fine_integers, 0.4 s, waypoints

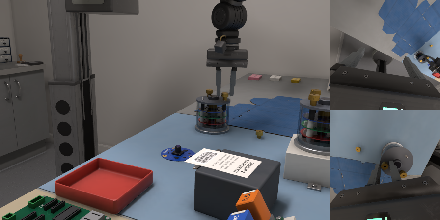R 523 -346 940, 0 0 -100, -100 0 0, 26. L 626 90 1249, 0 0 -100, 0 -100 0, 110. Base. Camera 515 -1281 1130, -17 95 -26, 98 18 1
52260,-34564,94015,-22255,22164,-4,2575,62629,9026,124852,-31414,11,20,11000,0,0,0

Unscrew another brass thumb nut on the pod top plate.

52267,-34510,94061,-8846,30129,-4,2575,62620,9052,124832,-31419,10,21,11000,0,0,1
